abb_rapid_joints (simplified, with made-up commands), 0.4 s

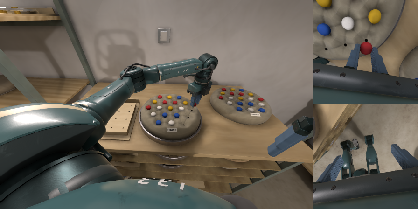R joints 118 44 -87 122 -60 98 -99, 323 -141 272, 0 0 -100, 0 -100 0, 110. L joints 85 24 -77 70 -98 99 -68, 564 144 127, 0 0 -100, 92 -39 0, 26. Torso joints 361. Base. Head 36 40. Camera 98 51 478, 62 45 -64, 59 -80 0
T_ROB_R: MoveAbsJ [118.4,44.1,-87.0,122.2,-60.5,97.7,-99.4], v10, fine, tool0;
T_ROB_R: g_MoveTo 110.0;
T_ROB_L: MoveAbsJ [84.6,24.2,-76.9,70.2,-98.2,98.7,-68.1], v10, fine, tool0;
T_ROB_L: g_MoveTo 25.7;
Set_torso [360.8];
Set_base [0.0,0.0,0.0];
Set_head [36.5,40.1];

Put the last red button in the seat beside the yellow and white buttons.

T_ROB_L: MoveAbsJ [82.2,24.5,-77.9,70.4,-99.5,96.1,-68.2], v80, fine, tool0;
T_ROB_L: g_MoveTo 0.0;
